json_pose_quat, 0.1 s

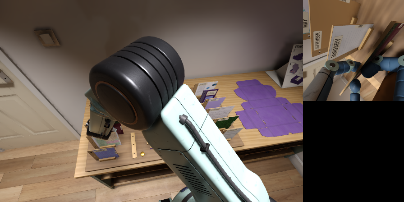R 442 391 127, 57 21 -79, -82 15 -56, 20, tips 0 11 132, 16 13 107, -17 13 107. Base. Head -9 52. Camera 43 198 765, 61 -9 -78, -15 -99 0
{"arm": {"position": [0.442, 0.391, 0.127], "rotation": [0.299, -0.641, 0.696, -0.124], "gripper": 0.020, "thumb": [0.000, 0.011, 0.132], "index": [0.016, 0.013, 0.107], "middle": [-0.017, 0.013, 0.107]}, "base": [0.000, 0.000, 0.000], "head": [-0.149, 0.900]}

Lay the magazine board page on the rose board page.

{"arm": {"position": [0.441, 0.391, 0.125], "rotation": [0.295, -0.643, 0.696, -0.120], "gripper": 0.031, "thumb": [0.000, 0.032, 0.111], "index": [0.016, 0.009, 0.108], "middle": [-0.017, 0.009, 0.108]}}
